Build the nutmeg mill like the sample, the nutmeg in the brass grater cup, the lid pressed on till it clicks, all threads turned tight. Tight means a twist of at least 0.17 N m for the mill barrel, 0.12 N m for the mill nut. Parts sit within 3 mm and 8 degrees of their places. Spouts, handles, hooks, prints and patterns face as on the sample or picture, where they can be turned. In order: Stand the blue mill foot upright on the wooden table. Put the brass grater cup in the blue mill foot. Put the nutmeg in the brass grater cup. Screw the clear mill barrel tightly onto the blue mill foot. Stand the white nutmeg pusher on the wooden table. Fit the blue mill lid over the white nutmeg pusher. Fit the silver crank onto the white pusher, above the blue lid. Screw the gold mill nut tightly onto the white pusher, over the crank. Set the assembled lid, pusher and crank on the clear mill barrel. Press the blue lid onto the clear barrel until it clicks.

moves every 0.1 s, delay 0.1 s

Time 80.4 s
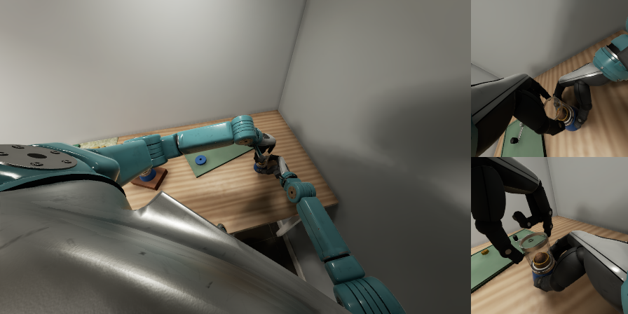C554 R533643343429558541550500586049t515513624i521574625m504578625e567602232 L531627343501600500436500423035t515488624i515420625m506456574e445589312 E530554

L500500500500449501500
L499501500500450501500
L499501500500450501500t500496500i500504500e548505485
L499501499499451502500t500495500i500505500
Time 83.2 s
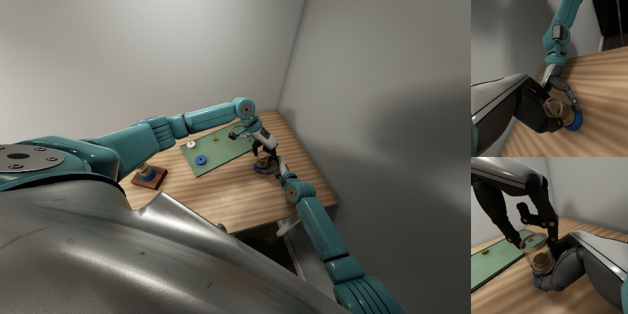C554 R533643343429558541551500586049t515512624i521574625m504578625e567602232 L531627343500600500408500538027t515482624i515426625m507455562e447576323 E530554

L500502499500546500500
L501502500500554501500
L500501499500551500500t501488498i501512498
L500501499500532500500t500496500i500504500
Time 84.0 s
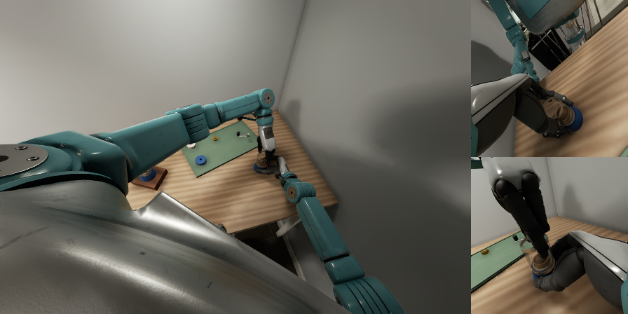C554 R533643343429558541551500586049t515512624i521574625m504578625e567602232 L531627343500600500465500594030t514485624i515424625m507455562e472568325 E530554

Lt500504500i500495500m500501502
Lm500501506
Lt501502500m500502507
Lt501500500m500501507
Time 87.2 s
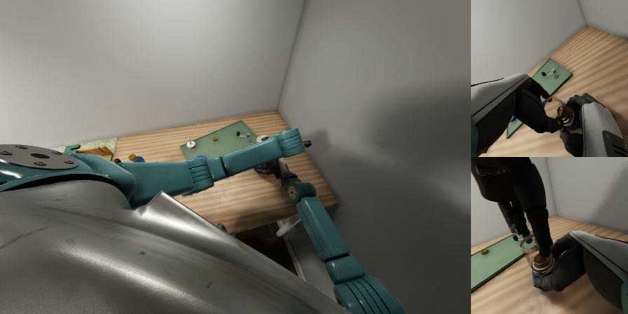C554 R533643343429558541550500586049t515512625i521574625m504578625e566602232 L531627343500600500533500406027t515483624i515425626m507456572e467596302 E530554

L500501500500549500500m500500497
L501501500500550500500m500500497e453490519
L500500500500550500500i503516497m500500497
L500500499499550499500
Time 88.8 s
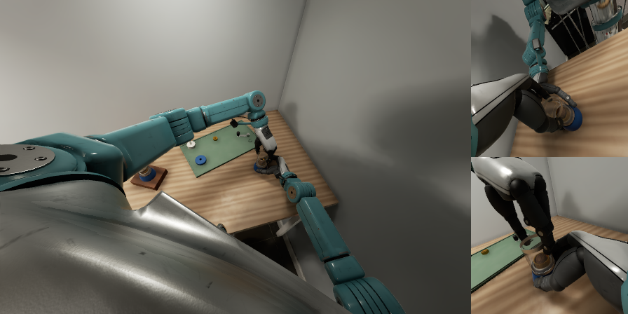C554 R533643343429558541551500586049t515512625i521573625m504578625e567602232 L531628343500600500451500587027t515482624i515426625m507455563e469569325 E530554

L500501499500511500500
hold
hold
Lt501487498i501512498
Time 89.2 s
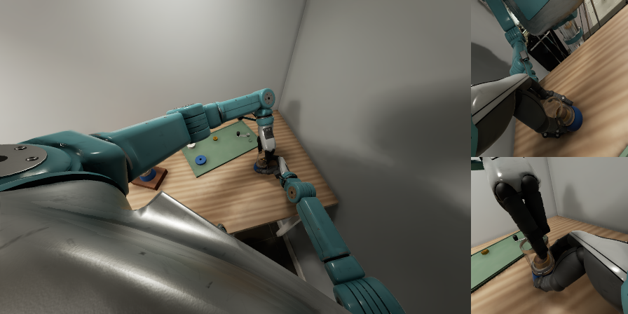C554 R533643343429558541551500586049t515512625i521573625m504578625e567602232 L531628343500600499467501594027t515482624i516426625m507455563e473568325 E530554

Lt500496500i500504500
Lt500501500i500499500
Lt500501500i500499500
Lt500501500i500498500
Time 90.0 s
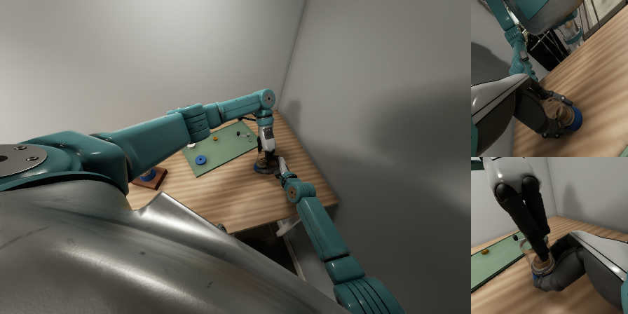C554 R533643343429558541550500586049t515512625i521573625m504578625e567602232 L531628343500600500467500594034t514487624i515421626m507455564e473568325 E530554

Lt501500500m500501508
hold
Lm500500504
L500499500500497500500
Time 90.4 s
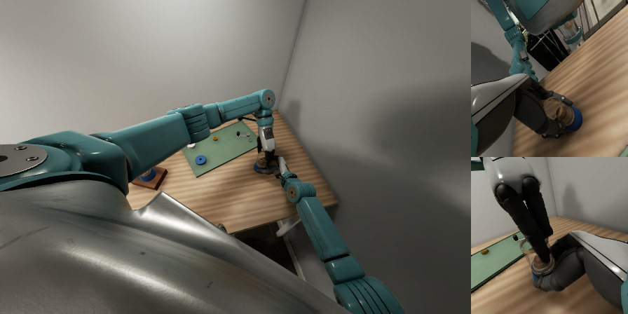C554 R533643343429558541550500586049t515512625i521573625m504578625e567602232 L531628343500600500467500594035t515488624i515419626m507457572e473568325 E530554

L500499500501479500500
L500500501501460500500
L499501501500452500500
L500500500499450499500e448513496
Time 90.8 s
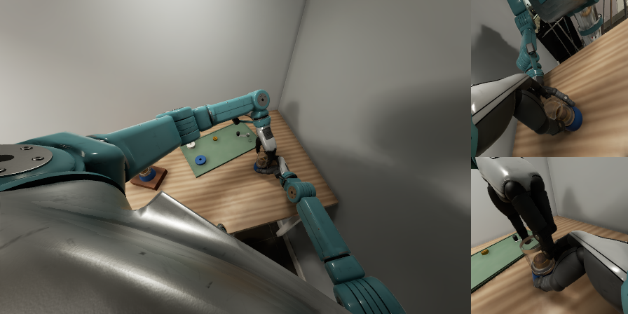C554 R533643343429558541550500586049t515512625i521573625m504578625e567602232 L531628343499600501433499575035t515488624i515419626m507457574e457574325 E530554

L501500500500449499500
L500500500500450499500
L500499499500451499500
L500499499499452499500
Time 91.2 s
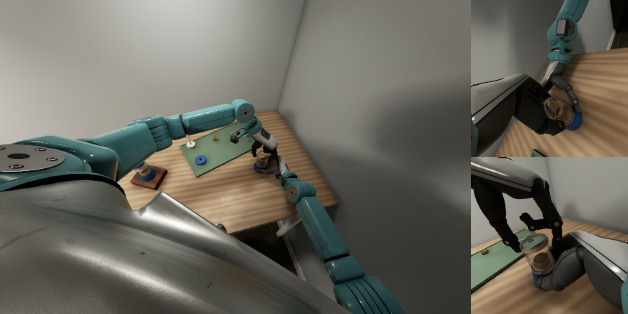C554 R533643343429558541550500586049t515512625i521573625m504578625e567602232 L531628343499600501400499509035t515488624i515419626m507457574e440577322 E530554

L500500500499451499500
L500501501500450500500
L501500501500449500500
L500500501500449500500
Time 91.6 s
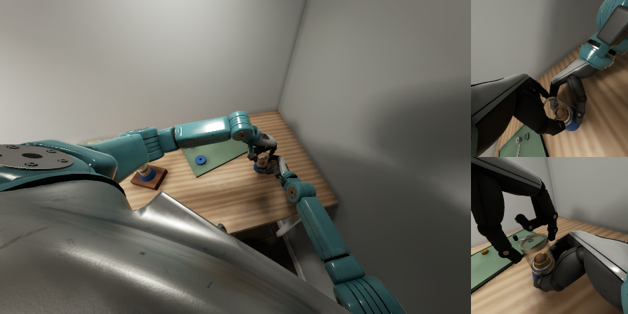C554 R533643343429558541550500586049t515512625i521573625m504578625e567602232 L531628343500600500419500441035t515488624i515419626m507457574e441586315 E530554

L500500501501449500500
L499500501501449501500
L499501500500449501500
L499501500500449501500t500498500i500502500
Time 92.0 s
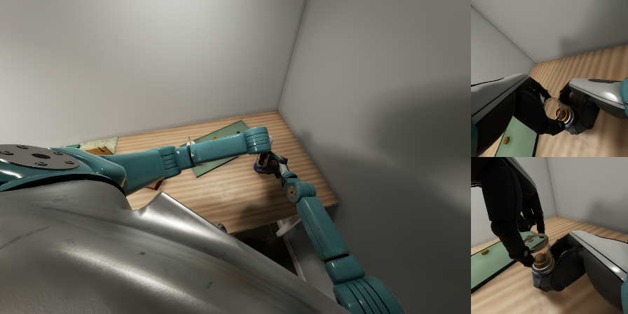C554 R533643343429558541550500586049t515512625i521573625m504578625e567602232 L531628343501600500482500402035t515488624i515419626m507457574e457594307 E530554

L500501499500451501500t500495500i500505500
L500501499500454501500
L499501498499470502500t500495500i500505500e530494493
L500501499t500501500i500505500
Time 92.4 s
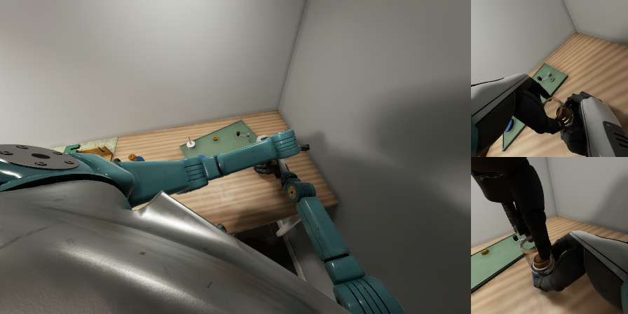C554 R533643343429558541551500586049t515512625i522573625m504578625e566602232 L531628343501600501548500412029t515484624i515423626m507457574e474594301 E530554

L500501500500498501500t500497500
L500501499500502500500t501488498i501512498m500500498
L500501499500518500500t502478495i502519495m500500497
L500501500500537500500t502476495i503522494m500500497
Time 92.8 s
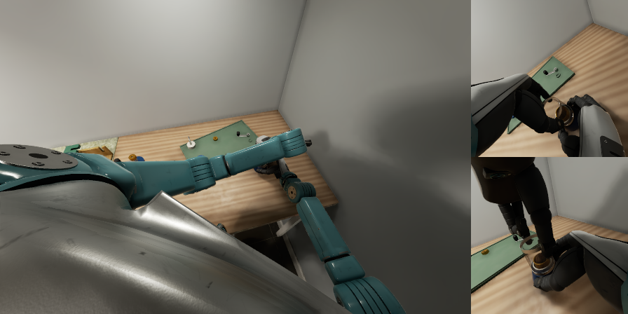C554 R533643343429558541550500586049t515512625i522573625m504578625e567602232 L531628343500600500548500412027t515483624i515425626m507457573e472594302 E530554

L500500500500546500500t502475494i503525493m500500497
L500500500500546500500i503524494m500500497e455495517
L501500500500530500500m500500497
L500500500499512500500m500500497
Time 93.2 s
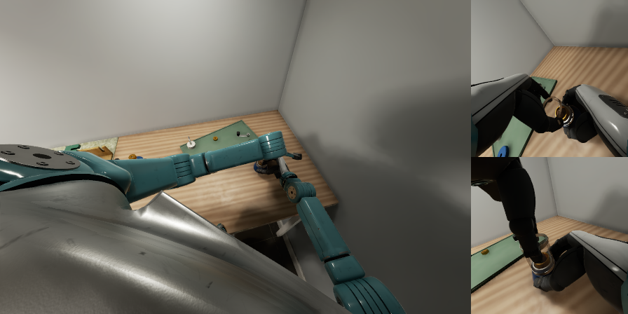C554 R533643343429558541551500586049t515512625i522573625m504578625e567602232 L531628343500600501488501401025t516482624i515426625m507457569e456594307 E530554

hold
Lt501476495m500500497
L500500500500502500500
L501500500500520500500
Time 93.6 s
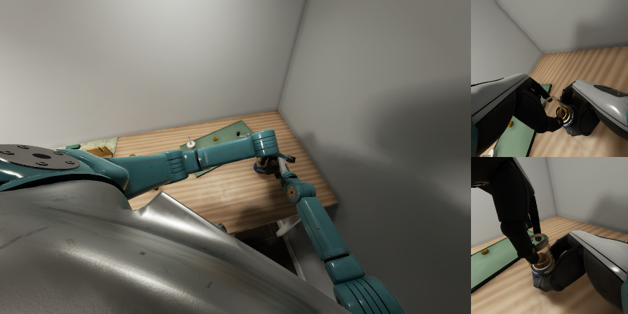C554 R533643343429558541551500586049t515512625i521573625m504578625e567602232 L531628343500600500482500402025t516482624i515426625m507457566e455593308 E530554

L501500501500542500500m500499498
L500500501500553500500
L500500500500552499500
L500500500500534499500
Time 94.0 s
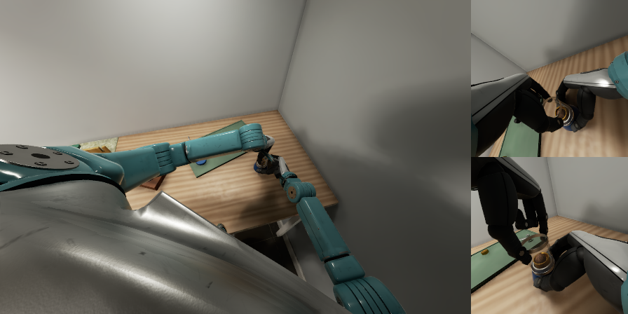C554 R533643343429558541551500586048t515512625i521573625m504578625e567602232 L532628343499600501429500429026t515482624i515426625m507456564e441586314 E530554

L500500501500513499500
hold
hold
L500501500499522500500
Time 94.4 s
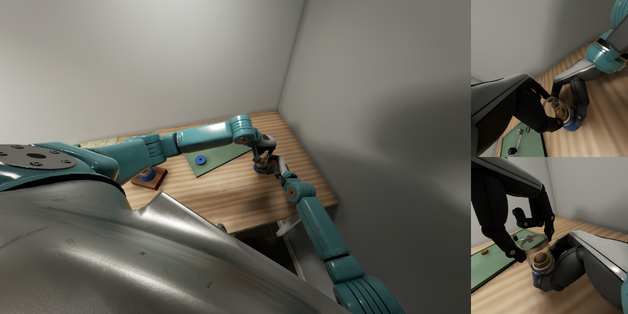C554 R533643343429558541551500586048t515512625i521573625m504578625e567602232 L531628343500600501416500445026t515482624i516426625m507456563e439585316 E530554

L500501499499544501500e496473520
L499501500500550500500
L500501501500548499500
L500500500500535499500
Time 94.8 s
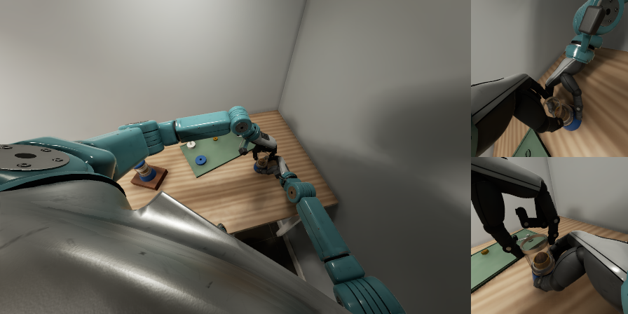C554 R533643343429558541551500586048t515512625i521573625m504578625e567602232 L531629343499600501400499501026t515482624i516426625m507456563e441576323 E530554

L500500500500517499500
hold
hold
L500500500500504500500
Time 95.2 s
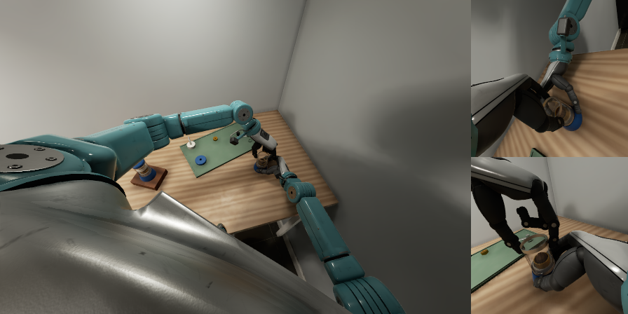C554 R533643343430558541551500586048t515512625i521573625m504578625e566602232 L531629343501600501403500524026t517482624i515426625m507456563e443575324 E530554

L500501500500521500500
L500501499499537500500
L501500499499529500500
hold
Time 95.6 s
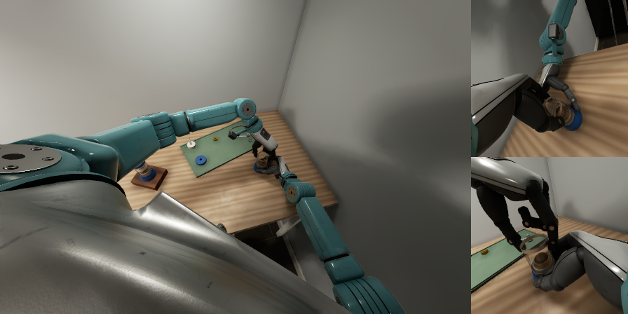C554 R533644343430558541551500586049t516512625i521573625m504578625e566602232 L531629343500600500416501555026t518482625i515426625m507456563e452573325 E530554

Lt496476494m500499499
hold
L500501499500502500500
L500501499500511500500
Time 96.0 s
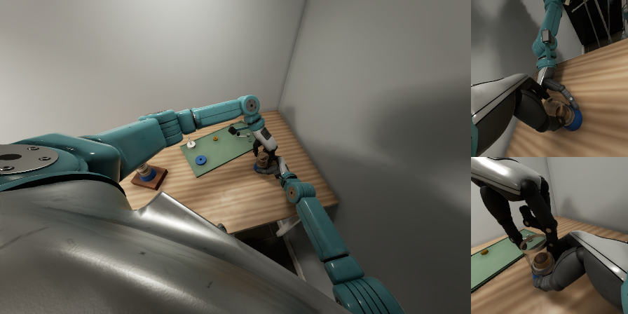C554 R533643343430558542551500586049t516512625i521573625m504578625e566602232 L531629343500600500419500558027t519482625i515426625m507455563e453573325 E530554

L500501499500518500500t495476494
L501501499500513500500
L501501499500506500500t492476494
hold
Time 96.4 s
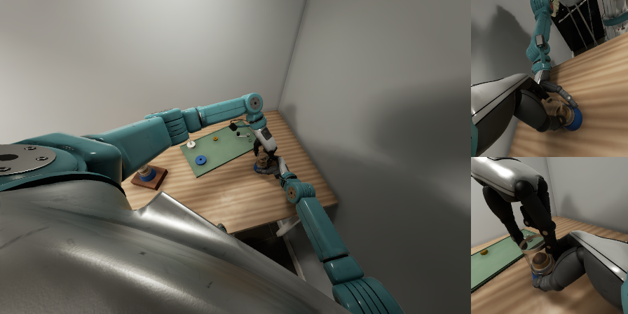C554 R533644343430558542551500586048t517511625i521573625m504577625e566602232 L531629343500600500429500571026t521482624i514427625m507455563e458572326 E530554

Lt490476494i505524494
Rt499533493m500493499 Lt495482497i504519496
L500500500t497494499i501506499
Lt500501500i499499500
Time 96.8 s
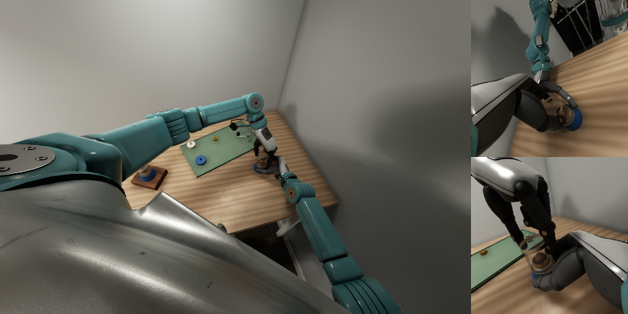C554 R533644343430558542552500586048t517511625i521573625m504577625e566603232 L532629343500600500430500571027t522482625i514427625m507455563e458572326 E530554

Lt499501500
Lt498502500i500498500
Lt498502500i500497500
Lt497505500i500494500m500501502
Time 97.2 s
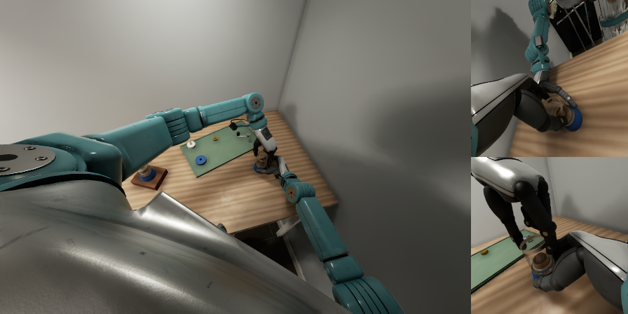C554 R533643343430558542551500586049t515512625i521573625m504578625e566602232 L531629343500600500430500572030t523485624i514425625m507455563e458572326 E530554

Lt494507500i501493500m500501505
L500500500t493506500m500501506
Lt495502500m500500506
Lm500500506
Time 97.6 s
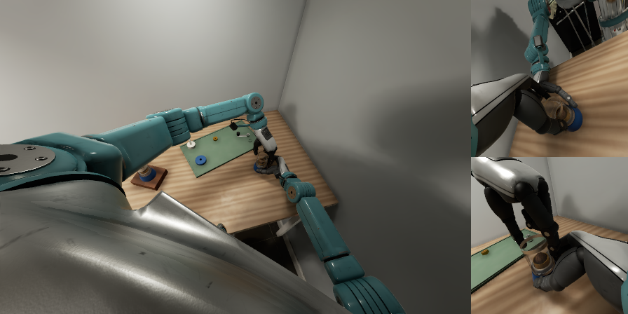C554 R533643343429558541551500586049t515512625i521573625m504578625e567602232 L531629343500600500431500572039t517491625i515418625m507456568e458572326 E530554

Lm500500505
Rt500525496i499485497m501493499 Lm500501504
Rt500508499i500495499m500498499 Lt500499500
Rt500499500i500501500m500501500 L500499500
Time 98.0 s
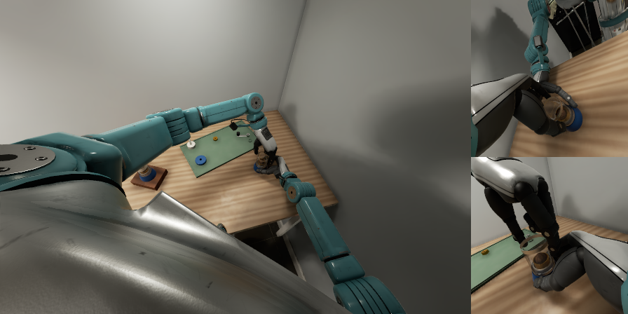C554 R533643343429558541550500586049t515512625i521573625m504578625e567602232 L531629343500600500431500572038t515490625i515417625m507456574e458572326 E530554

Rt500498500
Rt500498500i500501500m500501500
Rt500498500i500502500m500502500
Rt500496500i500507500m500506500
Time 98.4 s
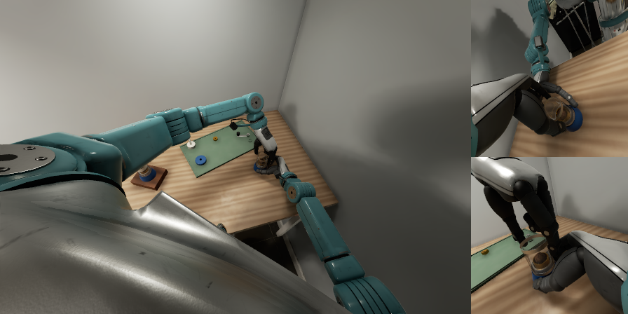C554 R533643343429558541550500586054t515509625i521575625m504580625e567602232 L531628343500600500431500572038t516490625i515417625m507457574e458572326 E530554

Rt500494500i500512500m500509500
Rt500497500i500510500m500506500
Rt500500499
Rt500502500
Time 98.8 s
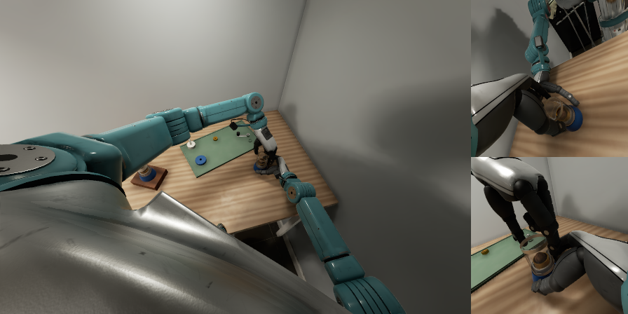C554 R533644343429558541550500586067t515505625i522586626m504587625e567602232 L531628343500600500431500572038t516490625i515417625m507457574e458572326 E530554

Le500504498
Le501510495
Le503513492
Le505512491
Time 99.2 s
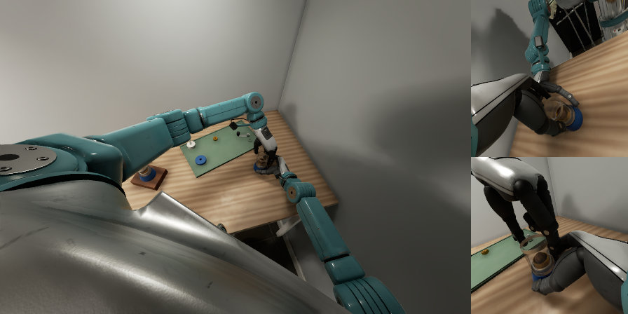C554 R533643343429558541550500586066t515506625i522587626m504587625e567602232 L531628343500600500431500572038t516490625i515417625m507457574e459575324 E530554

L498495500500499500500t499495500i500506500
L494486501500498500500t499489500i500511500
R500500500 L488483503499494501500t500489500i501512500
L484487505497486502500t500490500i500509500
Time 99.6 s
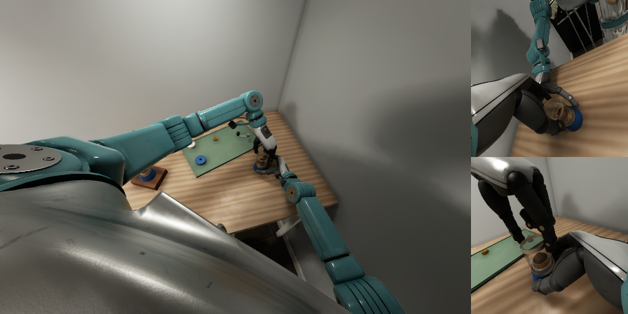C554 R533643343429558541550500586066t515506625i522587626m504587625e567602232 L530624343500600500429500570028t515484625i515424625m507457574e455576323 E530554

R501499499 L480493506495478503500i500501500
L475496506494474504500t501496499i501507499m500500499
R500500500 L472498507493472504500t501489497i502515496m500500497
L472499508493471503500t502483494i503523493
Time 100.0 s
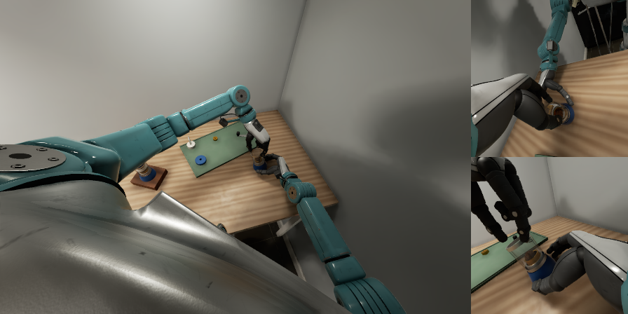C554 R533643343429557541550500586066t516506625i522587626m504587625e567602232 L520621345497600492410500543017t515476624i515430625m507457574e441577322 E530554

L472500508493471502500t502481495i503520494m500500497
L472501507493471501500t501485496i502514496m500500497
L471501506492471500500m500500497
L471501507492471499500t498512504i497485505m500500502
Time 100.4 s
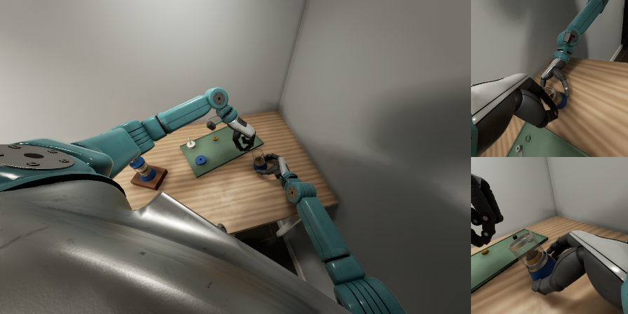C554 R533643343429558541550500586066t516506625i522587626m504587625e567602232 L508621348500598480400500500000t517460620i518449621m507457570e425578317 E530554

L471501507493471499500m500501504e465498482
L471501507493471498500
L471501506493472497500m499500502
L470501506493472496500m499499501
